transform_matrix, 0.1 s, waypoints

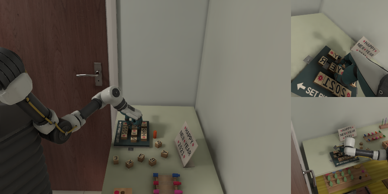R 528 -326 860, 1 -2 -100, 49 -87 2, 12, tips 14 29 124, 15 66 125, 7 45 62, -10 43 56, -22 42 51. Base. Camera -385 -855 1583, 79 41 -46, 47 -88 2
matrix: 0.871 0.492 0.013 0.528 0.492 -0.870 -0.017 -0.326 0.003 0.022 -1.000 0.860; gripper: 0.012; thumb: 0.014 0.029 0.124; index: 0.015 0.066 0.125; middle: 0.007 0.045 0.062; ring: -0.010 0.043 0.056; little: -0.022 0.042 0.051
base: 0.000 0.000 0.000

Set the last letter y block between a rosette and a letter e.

matrix: 0.871 0.491 0.022 0.528 0.491 -0.871 -0.013 -0.326 0.012 0.022 -1.000 0.853; gripper: 0.000; thumb: 0.016 0.042 0.120; index: 0.017 0.054 0.121; middle: 0.007 0.045 0.063; little: -0.021 0.042 0.052
base: -0.001 0.000 0.000
